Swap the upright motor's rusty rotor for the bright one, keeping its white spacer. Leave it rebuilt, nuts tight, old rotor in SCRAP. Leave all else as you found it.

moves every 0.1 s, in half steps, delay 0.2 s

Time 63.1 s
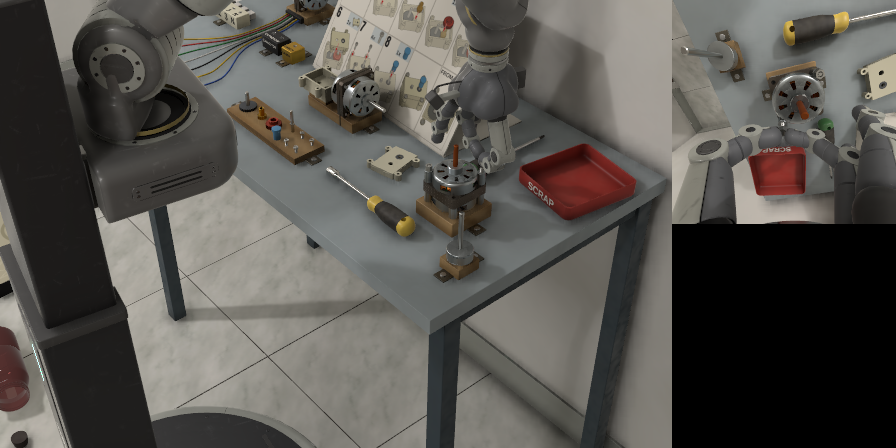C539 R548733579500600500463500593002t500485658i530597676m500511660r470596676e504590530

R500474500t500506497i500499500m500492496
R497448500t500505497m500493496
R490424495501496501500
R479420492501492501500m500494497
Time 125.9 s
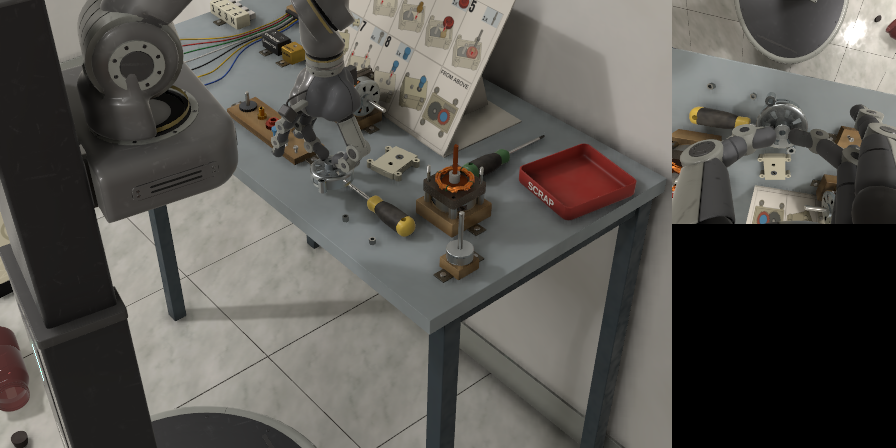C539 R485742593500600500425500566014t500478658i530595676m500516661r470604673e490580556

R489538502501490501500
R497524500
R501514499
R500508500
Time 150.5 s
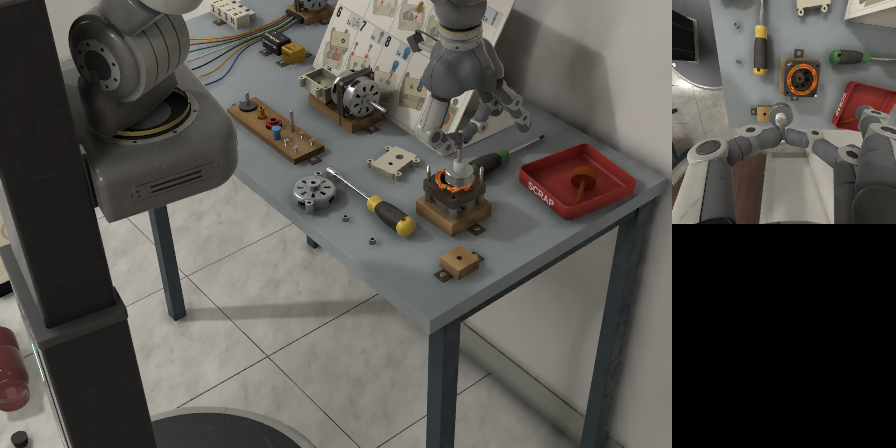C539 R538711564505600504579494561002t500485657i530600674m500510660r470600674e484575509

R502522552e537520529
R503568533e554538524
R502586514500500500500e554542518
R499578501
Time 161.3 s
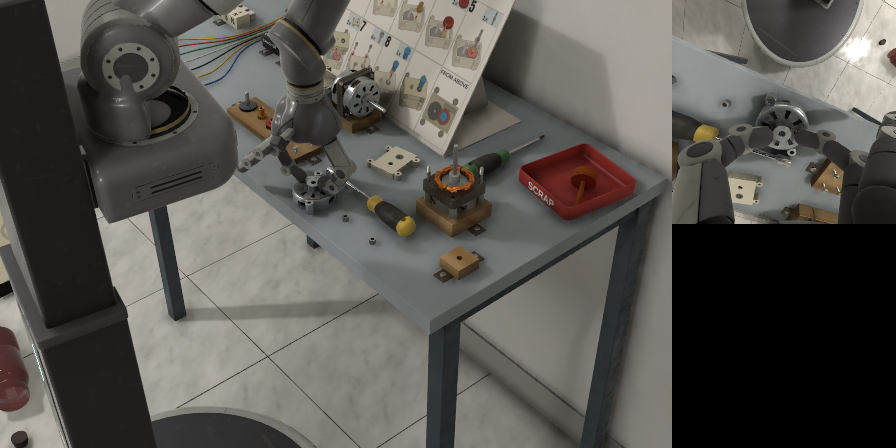C539 R479754595500600500416500554024t500475658i530625657m500523660r470624657e508600553

Rt500498500m500495500
Rm500498500
Rt500502498i500499501m500496498
Ri500497503r500497503
Rt500505498i500495504m500495497r500495504
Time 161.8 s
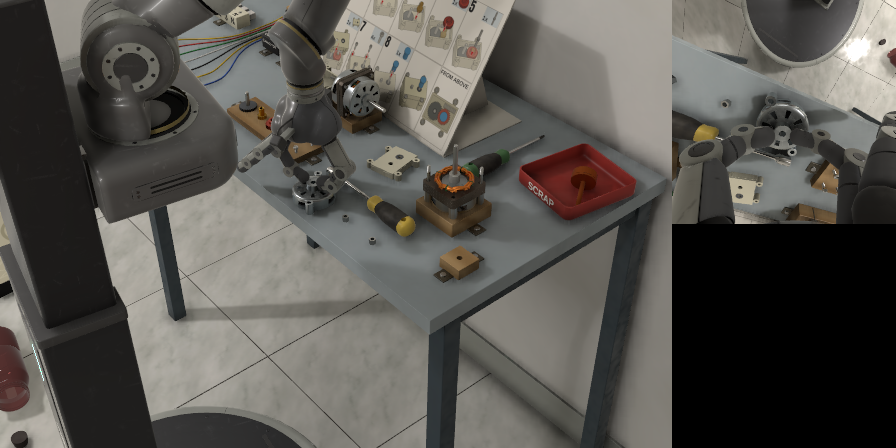C539 R479754595500600500416500554018t500476658i530625657m500517660r470624657e508600553

R500496500i500495504m500496498r500495504
R500488500i500496503r500496503e501492489
R501474499i500494504m500495498
R509458498500506500500t500504499i500493505m500494498r500501499
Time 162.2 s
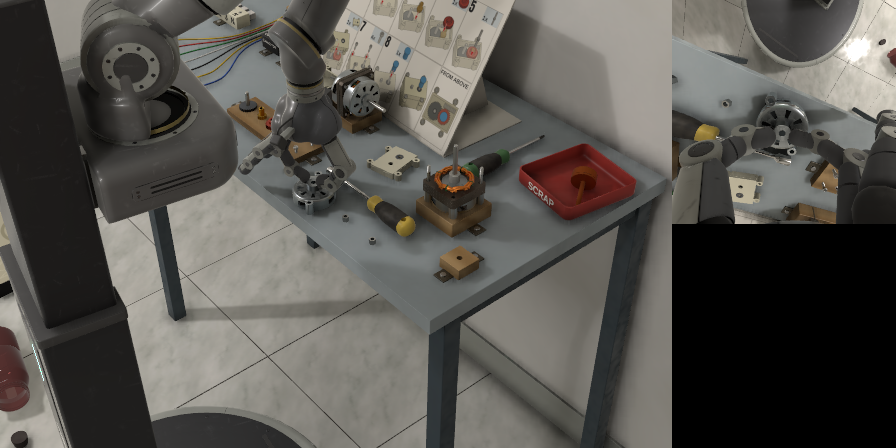C539 R479753595501600500416501554015t500478658i530619662m500516659r470616664e508600553

R530448492500522500500i500492506r500502499
R555444486500542500500t500505498i500493505m500492497r500501499
R575442481501556501500t500506497i500492505m500491496r500501499
R583442479500560503500t500507497r500499501
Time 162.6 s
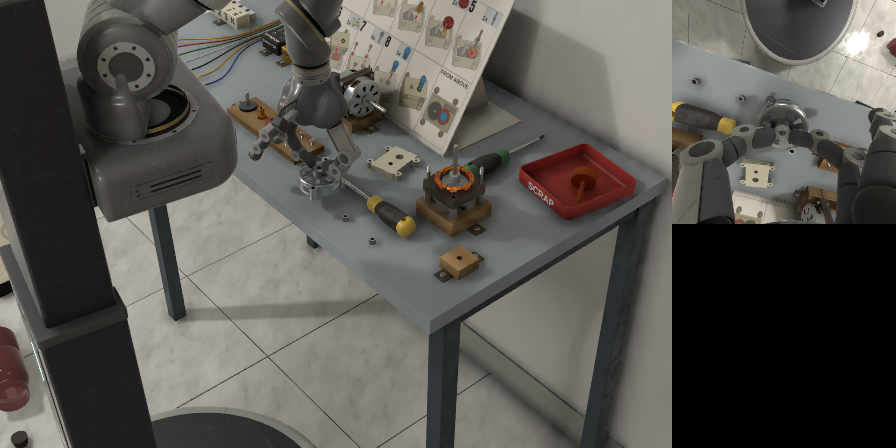C539 R484743594501600500423501563014t500478658i530612667m500516660r470614666e504592546

R586444479499562501500i500494503m500489495r500495503e478476428
R586444479500564500500t500508496i500494503m500489494r500494504e479480438
R587442477500564500500t500509496i500493504m500487494e476478449
R587442477500564500500i500493503m500487493r500493504e475480461
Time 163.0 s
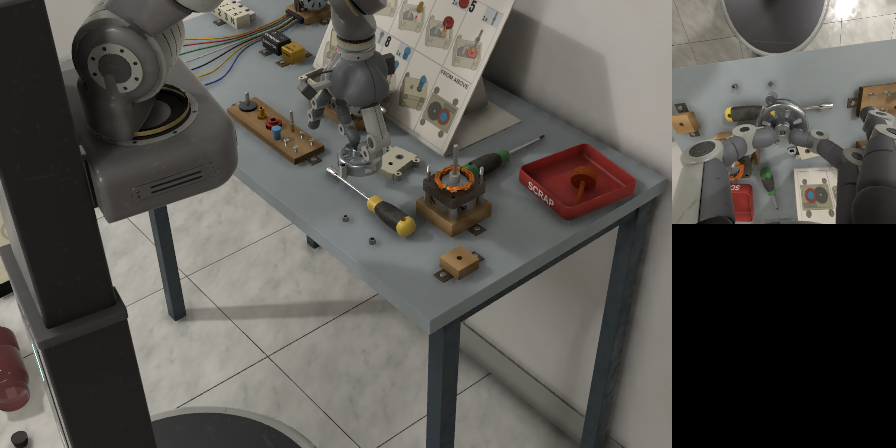C539 R502731589500600500459500591014t500478659i530604671m500516660r470611668e499584530

R586444479500564500500e477484469
R586444479499564499500i500496502r500494503e481486476
R587448480499564499500r500494503e487490485
R585460480500562500500
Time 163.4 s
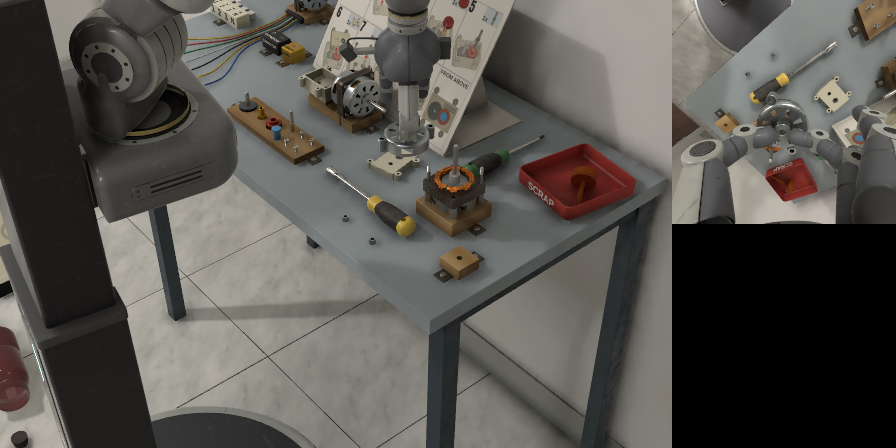C539 R521718584500600500508500600014t500478659i530596675m500516661r470604672e494580520

R564502485500548500500i500499501r500494503
R542542489500530500500
R520550495499512499500
R504538499
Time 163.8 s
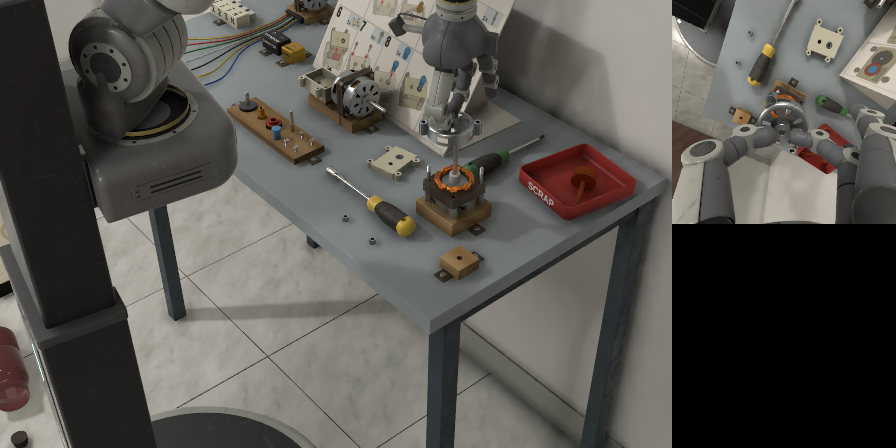C539 R537714581499600500547500588014t500478659i530596676m500516661r470598675e493580518

R497520500
R497508500501500499500
hold
R500500500500500500500
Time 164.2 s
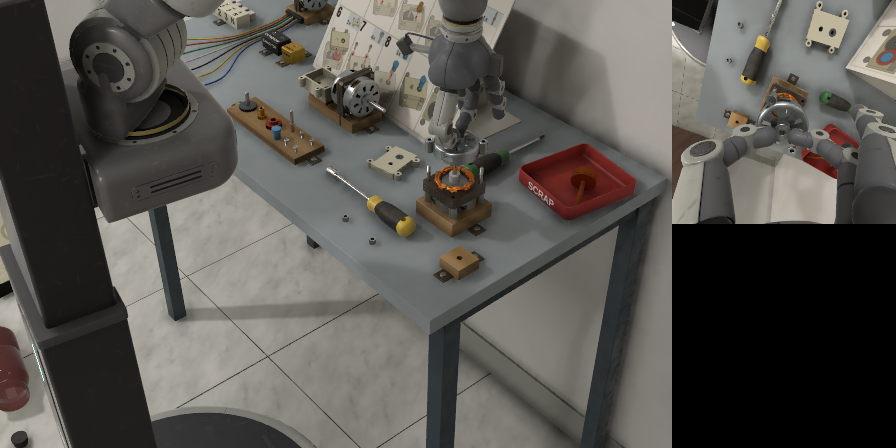C539 R539721580500600500550500587014t500478659i530595676m500516661r470596676e498584520

hold
Rt500509495i500499500m500487493r500498500
hold
hold
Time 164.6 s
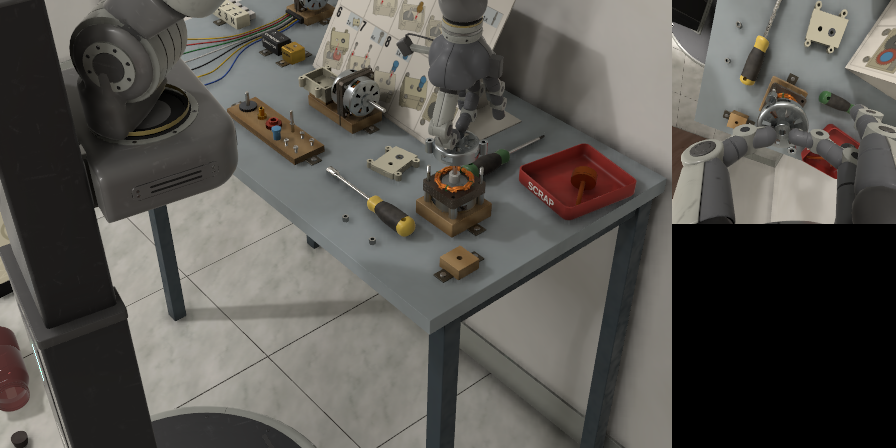C539 R539721580500600500550500586014t500478659i530595676m500516661r470596676e498585520

R499502499500498500500
R499506499
R499506499
R500506500
R500508500
